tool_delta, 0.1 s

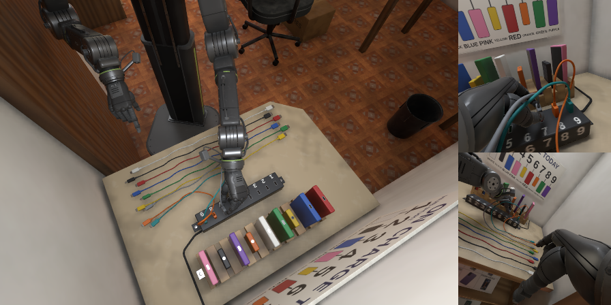R -265 617 401, 21 96 -21, 25 -26 -93, 60, tips 13 -11 103, 13 88 104, 5 36 63, -9 33 56, -18 33 50. L -5 693 153, -34 81 -48, -54 25 80, 4, tips 12 -28 105, 13 -52 106, 5 -37 54, -9 -36 48, -18 -35 44. Base. Camera 759, 1 90 43, 100 -1 0

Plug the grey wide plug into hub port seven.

R500500500500500500501t500500500i500501500m501500500r500500500l500500500 L499501502506498494496t501489497i501510497m500500501r500500500l501500500 B500500500
